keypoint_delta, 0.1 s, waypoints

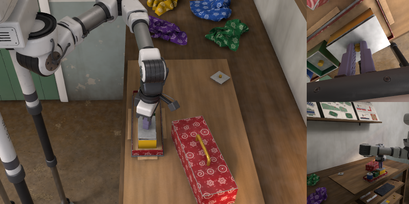R -17 940 880, -8 100 1, -32 -2 -95, 10. Base. Camera 1037, 0 69 72, 100 0 0

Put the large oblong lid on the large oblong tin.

R502501503496501487503501506
